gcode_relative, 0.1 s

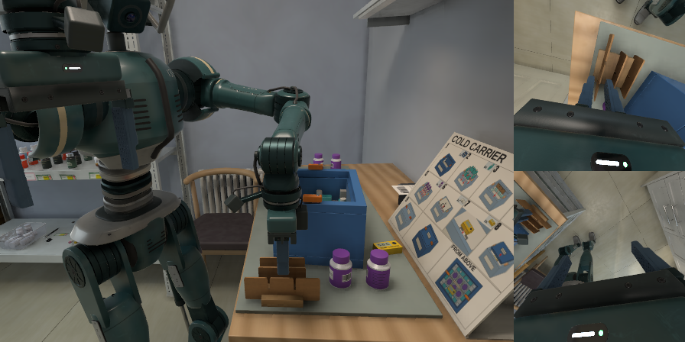R 354 -325 350, 0 0 -100, 0 -100 0, 110. L 457 -53 100, 0 0 -100, -43 90 0, 20. Base. Camera 676 -506 445, -48 82 -31, 87 49 -5

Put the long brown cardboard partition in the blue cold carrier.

T2 G91 G1 X-1.4 Y0.7 Z-9.6 A0.0 B0.0 C-0.3 S19.6
